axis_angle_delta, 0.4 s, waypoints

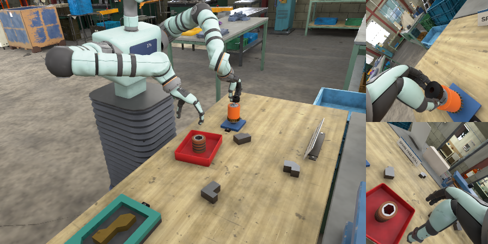R 525 -248 171, -1 0 -100, 99 10 -1, 74, tips 13 -4 105, 18 83 106, 3 82 106. L 553 53 136, 0 0 -100, -12 -99 0, 31, tips 13 -16 104, 18 -62 105, 3 -59 105. Base. Camera 975 -897 594, -52 70 -48, 82 56 -6

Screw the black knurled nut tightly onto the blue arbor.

right position: 0.0 0.0 0.0; gripper: 7.4; thumb: 0.0 0.0 0.0; index: 0.0 0.0 0.0; middle: 0.0 0.0 0.0
left position: -0.3 -0.1 -0.9; rotation: -0.99 -0.10 0.11 0.1; gripper: 1.6; thumb: 0.1 -1.2 -0.2; index: -0.1 1.0 -0.2; middle: 0.0 0.2 -0.1
